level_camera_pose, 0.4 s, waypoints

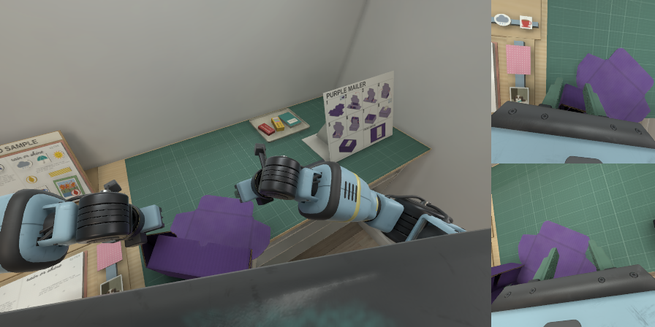R 6 475 325, -29 85 45, 89 7 45, 58. L -254 493 219, -10 94 34, 95 -2 33, 40. Base. Camera 631, 0 74 67, 100 0 0
R502619331471585545589507545058 L437623305490594534595498533040 B500500500

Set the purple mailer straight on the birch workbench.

R501620330473587541590507543058 L435622305490594533595498533040
